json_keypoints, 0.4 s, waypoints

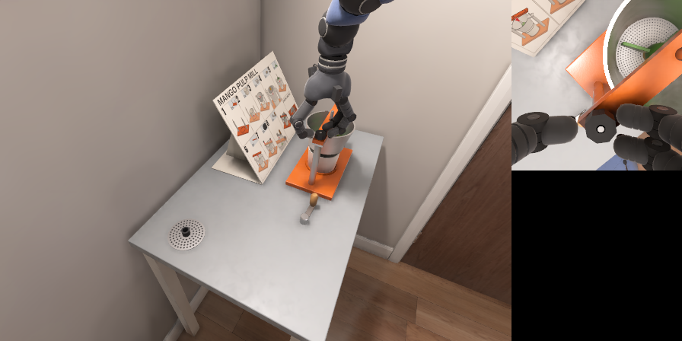R 824 -209 202, 0 0 -100, -36 -93 0, 32, tips 0 -28 158, 15 26 160, -15 26 160. Base. Camera 453 280 618, 59 -44 -68, -60 -80 -1
{"arm": {"points": [823.9, -208.4, 322.1, 833.4, -184.2, 202.1, 814.7, -232.9, 202.1], "thumb": [0.0, -28.2, 158.3], "index": [15.2, 26.5, 160.3], "middle": [-15.2, 26.5, 160.2]}, "base": [0.0, 0.0, 0.000]}

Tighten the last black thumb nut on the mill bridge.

{"arm": {"points": [821.1, -208.8, 320.1, 810.8, -184.8, 200.1, 831.7, -233.0, 200.1], "thumb": [0.0, -28.4, 158.4], "index": [15.2, 26.6, 160.2], "middle": [-15.2, 27.3, 160.0]}}
